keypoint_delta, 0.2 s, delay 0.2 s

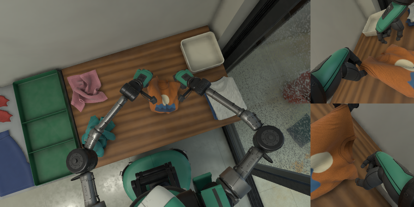R 129 1097 294, -4 100 -2, -60 0 80, 22, tips 15 21 124, 15 72 125, 6 43 75, -10 40 66, -22 39 59. L -36 1023 280, 3 100 4, -46 5 -89, 0, tips 15 -36 125, 17 -51 125, 7 -45 63, -10 -43 56, -22 -42 51. Base. Camera 1164, 0 99 17, 100 0 0

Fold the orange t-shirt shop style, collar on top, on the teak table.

R489521501513499500507500507t500500500i500500500m500500501r500500500l500500500 L500500500498501495502501503t502480492i504519491m500500500r500500500l501501500 B500500500
